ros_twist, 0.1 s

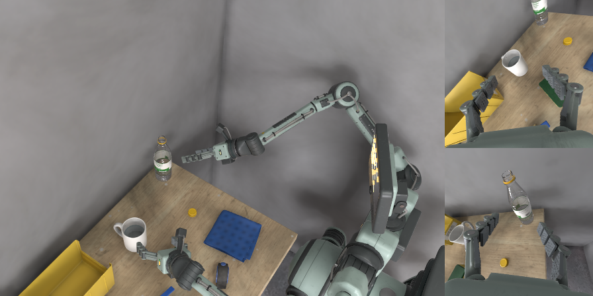R 727 96 167, 80 29 -53, -1 -88 -48, 86. L 614 437 162, 74 -34 -59, -56 -79 -25, 98. Camera 139 961 1402, 32 -58 -75, -84 -55 7

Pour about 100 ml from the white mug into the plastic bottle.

right_twist: {linear: {x: 0.055, y: 0.001, z: -0.130}, angular: {x: -0.85, y: -0.75, z: 0.58}}
right_gripper: {position: 0.086}
left_twist: {linear: {x: 0.099, y: 0.006, z: -0.135}, angular: {x: -0.69, y: 0.02, z: 0.34}}
left_gripper: {position: 0.098}
